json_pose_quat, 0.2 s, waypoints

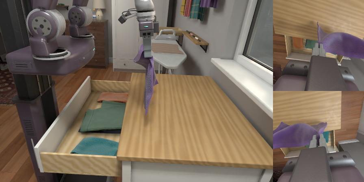R 419 -143 494, 11 2 -99, 0 -100 -2, 11. L 417 141 492, 10 -1 -99, 0 -100 1, 3. Base. Camera 398 -873 680, -2 90 -43, 100 4 3
{"right": {"position": [0.419, -0.143, 0.494], "rotation": [0.009, -0.998, 0.002, -0.058], "gripper": 0.011}, "left": {"position": [0.417, 0.141, 0.492], "rotation": [0.006, 0.999, 0.003, 0.050], "gripper": 0.003}, "base": [0.000, 0.000, 0.000]}

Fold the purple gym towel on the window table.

{"right": {"position": [0.419, -0.143, 0.495], "rotation": [0.007, -0.998, 0.002, -0.062], "gripper": 0.006}, "left": {"rotation": [0.003, 0.999, 0.003, 0.048], "gripper": 0.000}}
